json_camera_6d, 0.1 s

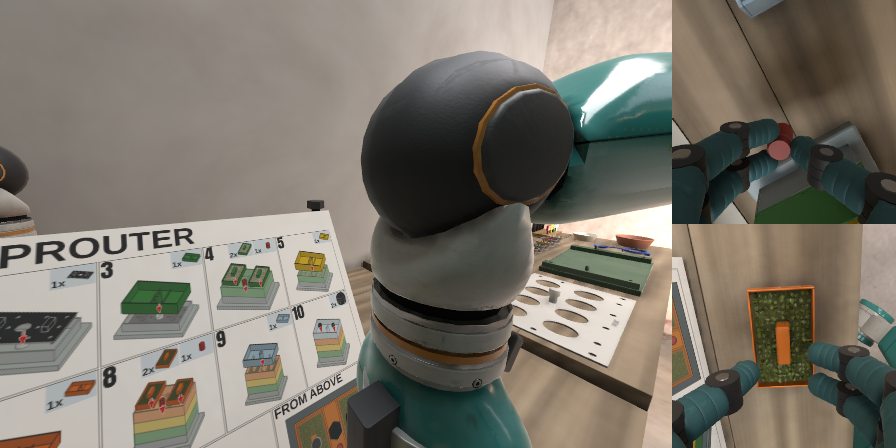R 48 202 140, 0 98 19, 52 16 -84, 31, tips 0 -25 146, 12 23 147, -12 23 147. L -411 169 302, 0 98 20, -7 -20 98, 6, tips 0 12 145, 12 -11 147, -12 -11 147. Base. Camera 312, 0 -98 -20
{"right": {"position": [0.048, 0.202, 0.140], "rotation": [0.855, -0.104, 0.508, 0.519, 0.163, -0.839], "gripper": 0.031, "thumb": [0.000, -0.025, 0.146], "index": [0.012, 0.023, 0.147], "middle": [-0.012, 0.023, 0.147]}, "left": {"position": [-0.411, 0.169, 0.302], "rotation": [-0.997, 0.016, -0.070, -0.072, -0.200, 0.977], "gripper": 0.006, "thumb": [0.000, 0.012, 0.145], "index": [0.012, -0.011, 0.147], "middle": [-0.012, -0.011, 0.147]}, "base": [0.000, 0.000, 0.000]}

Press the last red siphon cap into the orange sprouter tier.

{"right": {"position": [0.048, 0.202, 0.140], "rotation": [0.855, -0.104, 0.508, 0.519, 0.163, -0.839], "gripper": 0.031, "thumb": [0.000, -0.025, 0.146], "index": [0.012, 0.023, 0.146], "middle": [-0.012, 0.023, 0.147]}, "left": {"position": [-0.408, 0.116, 0.292], "rotation": [-0.996, -0.015, 0.085, 0.086, -0.190, 0.978], "gripper": 0.000, "thumb": [0.000, 0.004, 0.141], "index": [0.012, -0.003, 0.144], "middle": [-0.012, -0.004, 0.144]}, "base": [0.000, 0.000, 0.000]}
